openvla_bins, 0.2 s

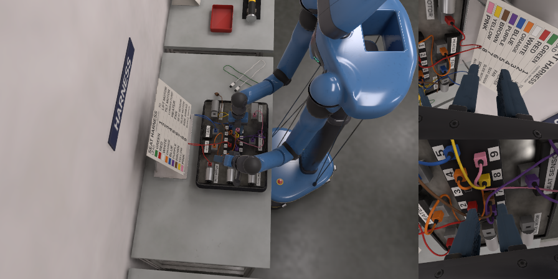R 145 -43 1955, 3 63 78, 100 6 -8, 26. L 47 90 1745, -58 -8 81, -79 -20 -59, 28. Base. Camera 1986, -4 -40 -91

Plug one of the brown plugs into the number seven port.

128 131 131 129 127 128 70 128 128 128 128 128 128 75 128 128 128
